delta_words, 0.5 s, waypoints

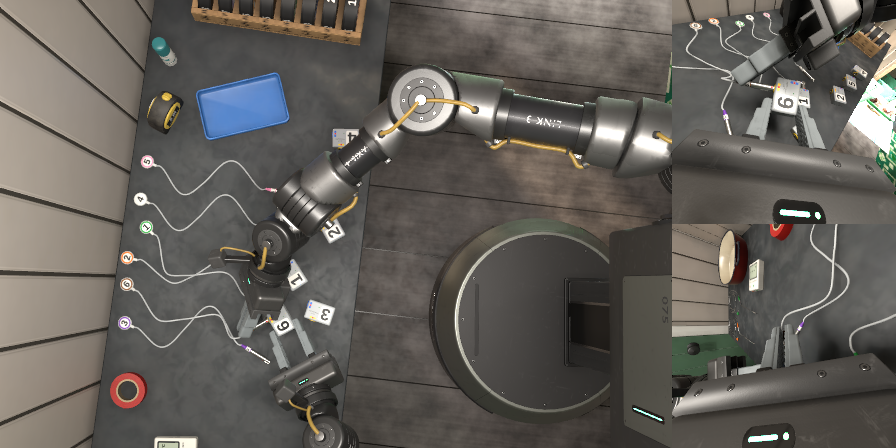R -154 1291 -78, -34 58 -74, -27 69 67, 5. L -82 1292 -86, -37 50 78, 88 -10 47, 34. Base. Camera 1372, 0 100 8, 100 0 0

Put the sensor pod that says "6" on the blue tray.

R left 4 up 2 near 4 ccw 1 close 5 L near 1 tipaway 0 close 34 B500500500
